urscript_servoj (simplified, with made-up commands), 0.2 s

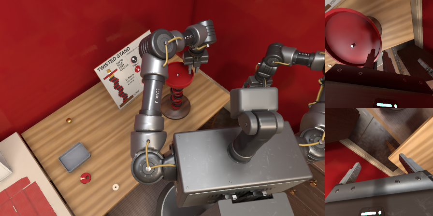R joints 99 44 -114 104 -71 2 150, 506 -329 186, 0 0 -100, 0 100 0, 110. L joints 117 -6 -120 73 -66 35 -10, 571 7 333, 1 0 -100, 0 -100 0, 22. Torso joints 745. Base. Camera -145 237 1210, 51 -5 -86, -11 -99 -1
right: servoj([1.7319, 0.7597, -1.9867, 1.8201, -1.2476, 0.0397, 2.6137])
right: rq_move(0)
left: servoj([2.0440, -0.1072, -2.0957, 1.2820, -1.1462, 0.6036, -0.1769])
left: rq_move(203)
set_torso([0.745])
set_base([0.000, 0.000, 0.0000])

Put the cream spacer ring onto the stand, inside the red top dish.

right: servoj([1.7325, 0.7578, -1.9863, 1.8220, -1.2489, 0.0391, 2.6173])
left: servoj([2.0896, -0.0089, -2.0127, 1.4384, -1.1925, 0.5493, -0.0167])
set_base([0.000, 0.000, 0.0001])
